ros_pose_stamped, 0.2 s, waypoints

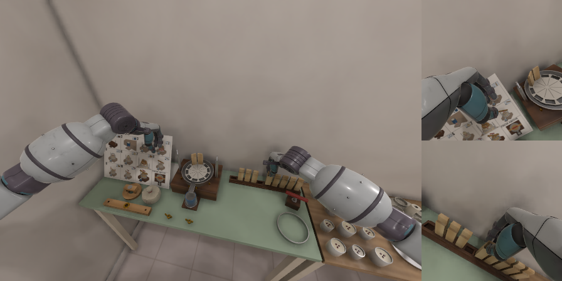R 710 -253 121, 4 0 -100, 99 -10 4, 2, tips 21 46 153, 34 68 155, 9 70 154. L 684 337 265, 0 0 -100, -99 10 0, 20, tips 21 -38 154, 33 -78 154, 9 -78 154. Base. Head 6 38. Camera 156 9 745, 78 8 -62, 11 -99 0
right_pose: {position: {x: 0.7096, y: -0.2527, z: 0.1213}, orientation: {x: 0.743, y: 0.670, z: 0.012, w: 0.014}}
right_gripper: {position: 0.0023}
right_thumb: {thumb_x: 0.0214, thumb_y: 0.0462, thumb_z: 0.1529}
right_index: {index_x: 0.0337, index_y: 0.0684, index_z: 0.1549}
right_middle: {middle_x: 0.0090, middle_y: 0.0696, middle_z: 0.1542}
left_pose: {position: {x: 0.6838, y: 0.3371, z: 0.2648}, orientation: {x: -0.671, y: 0.742, z: 0.000, w: 0.002}}
left_gripper: {position: 0.0196}
left_thumb: {thumb_x: 0.0210, thumb_y: -0.0377, thumb_z: 0.1535}
left_index: {index_x: 0.0333, index_y: -0.0777, index_z: 0.1545}
left_middle: {middle_x: 0.0093, middle_y: -0.0777, middle_z: 0.1542}
base: {forward: 0.0000, left: 0.0000, turn_left: 0.000}
head: {pan: 0.106, tilt: 0.667}

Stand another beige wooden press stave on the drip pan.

right_pose: {position: {x: 0.6891, y: -0.2296, z: 0.1463}, orientation: {x: 0.675, y: 0.738, z: 0.014, w: 0.013}}
right_gripper: {position: 0.0000}
right_thumb: {thumb_x: 0.0235, thumb_y: 0.0669, thumb_z: 0.1452}
right_index: {index_x: 0.0314, index_y: 0.0569, index_z: 0.1507}
right_middle: {middle_x: 0.0081, middle_y: 0.0596, middle_z: 0.1495}
left_pose: {position: {x: 0.6835, y: 0.3372, z: 0.2646}, orientation: {x: -0.671, y: 0.742, z: 0.000, w: 0.002}}
left_gripper: {position: 0.0193}
left_thumb: {thumb_x: 0.0209, thumb_y: -0.0378, thumb_z: 0.1535}
left_middle: {middle_x: 0.0093, middle_y: -0.0776, middle_z: 0.1542}
base: {forward: -0.0001, left: 0.0002, turn_left: 0.000}
